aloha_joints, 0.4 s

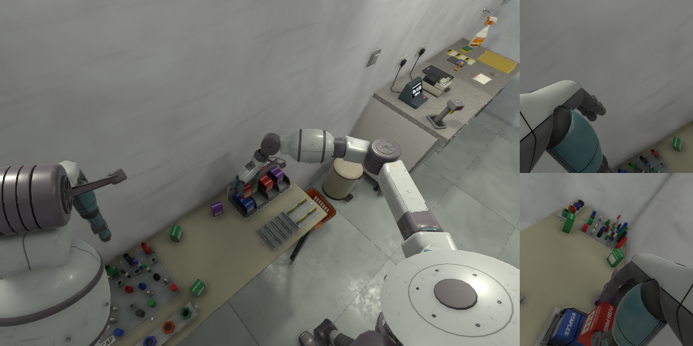R joints 109 40 -96 83 119 -54 -54, 781 -94 169, 2 3 -100, 9 100 3, 46, tips 22 24 153, 34 91 154, 9 91 154. L joints 118 52 -38 88 69 -115 23, 681 422 686, 0 0 -100, -100 0 0, 119, tips 21 14 152, 30 -130 154, 6 -130 154. Torso joints 493. Base. Camera 280 344 1197, 41 -42 -81, -63 -77 8
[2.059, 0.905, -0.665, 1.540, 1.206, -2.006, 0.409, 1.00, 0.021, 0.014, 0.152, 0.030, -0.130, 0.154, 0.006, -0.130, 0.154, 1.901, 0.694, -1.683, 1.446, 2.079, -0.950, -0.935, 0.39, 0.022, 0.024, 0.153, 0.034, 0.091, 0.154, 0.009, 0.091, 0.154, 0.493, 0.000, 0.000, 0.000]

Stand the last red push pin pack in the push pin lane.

[2.063, 0.904, -0.665, 1.538, 1.205, -2.008, 0.408, 1.00, 0.021, 0.014, 0.152, 0.030, -0.130, 0.154, 0.006, -0.130, 0.154, 1.886, 0.837, -1.656, 1.470, 2.139, -1.072, -1.117, 0.26, 0.022, 0.035, 0.151, 0.033, 0.085, 0.153, 0.009, 0.086, 0.153, 0.492, 0.000, 0.000, 0.000]
